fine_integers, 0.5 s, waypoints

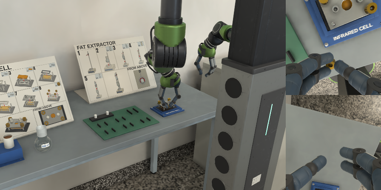R 388 -289 143, 0 0 -100, -95 -32 0, 20, tips 0 -19 146, 12 18 146, -12 18 146. L 307 7 72, 0 1 -100, -45 -89 -1, 2, tips 0 10 145, 12 -8 146, -12 -10 147. Base. Camera -678 854 681, 75 -53 -40, -57 -82 2
38842,-28908,14254,25495,-18288,11,1974,0,-1900,14551,1152,1792,14642,-1151,1776,14635,30730,691,7160,-30467,7271,46,193,0,965,14503,1151,-845,14647,-1152,-1030,14677,0,0,0

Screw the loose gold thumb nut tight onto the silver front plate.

38895,-28948,14220,25486,-18283,15,2047,0,-1906,14547,1151,1859,14690,-1151,1786,14630,36211,-1511,6954,-29846,-9658,19,0,0,99,14131,1152,-256,14356,-1151,-246,14392,0,-1,0
